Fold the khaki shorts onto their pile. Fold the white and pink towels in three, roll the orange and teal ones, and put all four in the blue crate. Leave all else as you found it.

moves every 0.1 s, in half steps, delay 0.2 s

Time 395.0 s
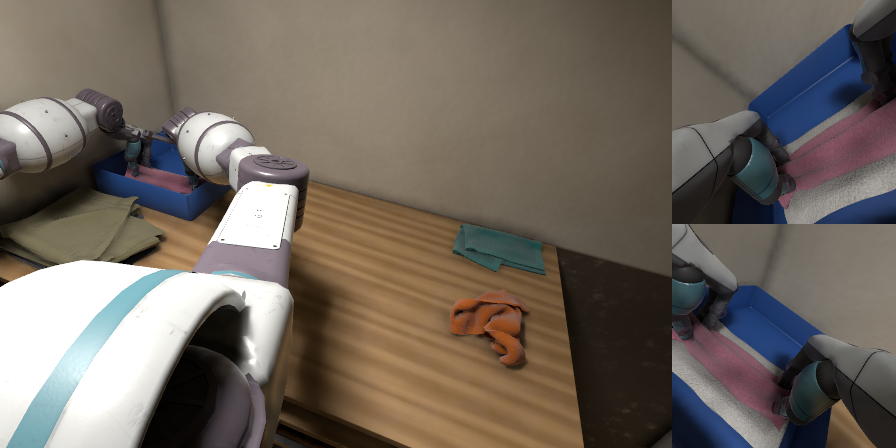C536 R410656513491600501511500599010t523539655i531568656m505569655e481589394 L363657527486599501479498402011t522463654i530433656m505430655e331601392

Rt499490498i499509498m500507499 Lt500507499i500494498m500495498
Rt500501500i500499500m499500500 Lt500499500i500501500
Rt500506501
Lt500497500
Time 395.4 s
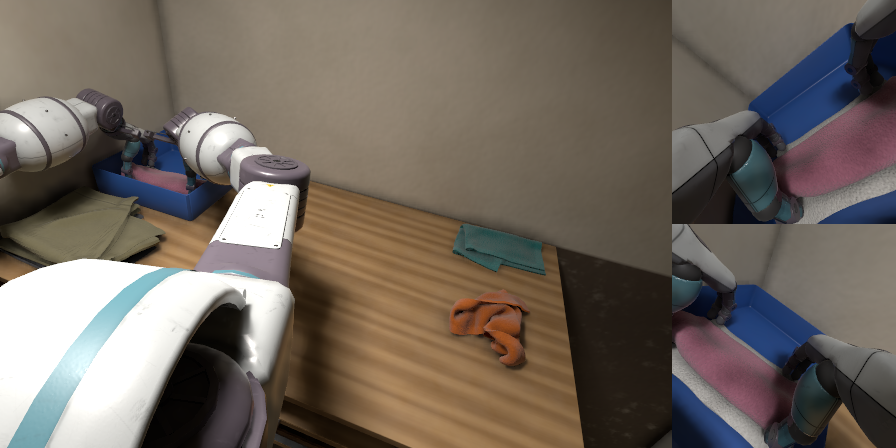C536 R411656513491600501511500599088t521502652i529611654m506611653e482589394 L362657528486599501479498402084t522496653i530391654m506392654e331600392

hold
hold
hold
hold
R500502500
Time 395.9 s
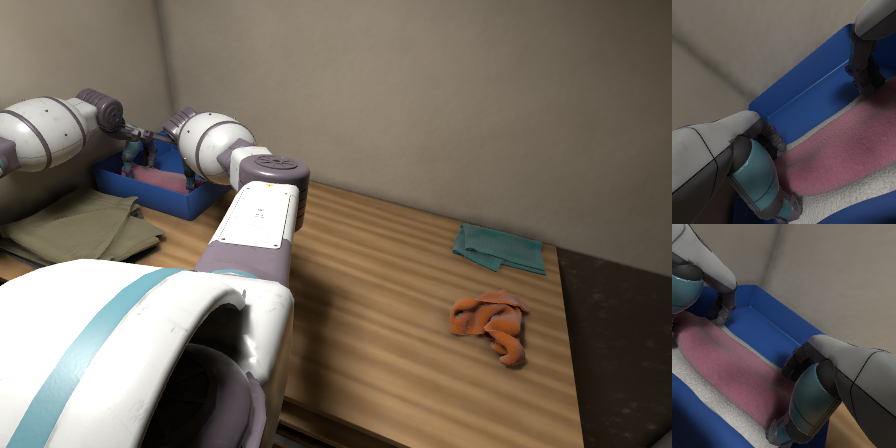C536 R411656513491600501511500599079t521508653i530607654m505608654e482589394 L362657528486599501479498402078t521492653i530393655m506392654e331600392

R500504500 L500502500
L500504500
hold
R500502500
hold
L500502500
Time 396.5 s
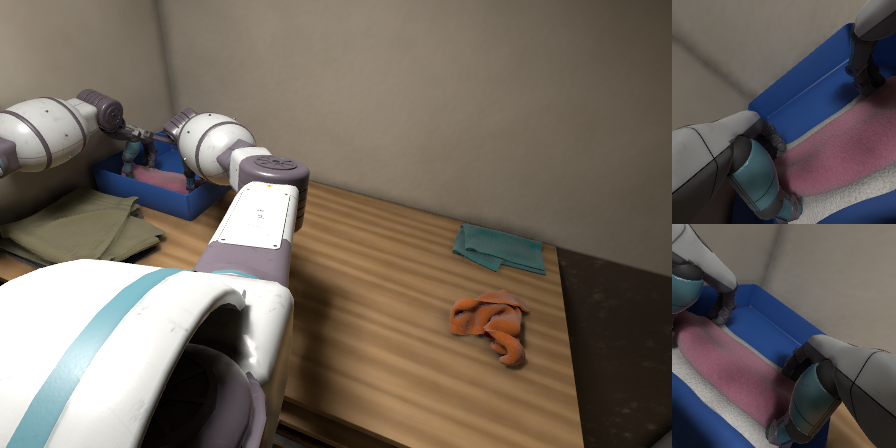C536 R410657513491600501511500599079t521508653i530607654m505608654e481589394 L362657528486599501479498402078t521492653i530393655m506392654e331600392

R500502500
L500504500
hold
R500502500
hold
R500502500 L500502500
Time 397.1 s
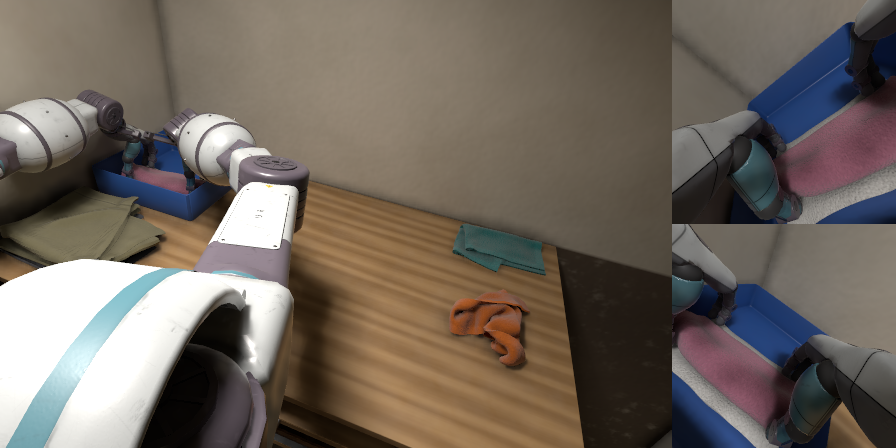C536 R410657513491600501511500599079t521508653i530607654m505608654e481590394 L362658528486599501479498402078t521492653i530393655m506392654e331600392

R500502500
hold
R500502500 L500502500
R500502500
L500502500
R500502500 L500502500
